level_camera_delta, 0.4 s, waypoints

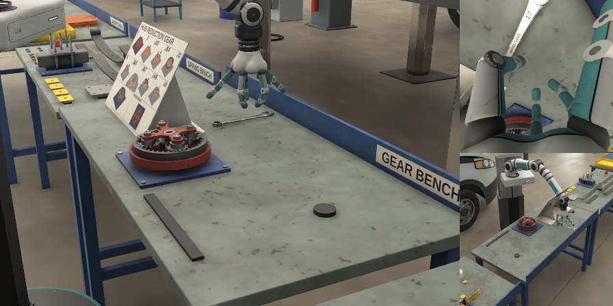R 48 500 1684, 0 100 -1, 19 -1 -98, 54, tips 0 -43 147, 113 -36 129, 18 25 147, -19 26 147, -111 -36 131. Base. Camera 584, -1 37 93, 100 2 0

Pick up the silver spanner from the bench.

R497530560500464500476t500519500i499500501m495493500r506492499l499500499 B500500500
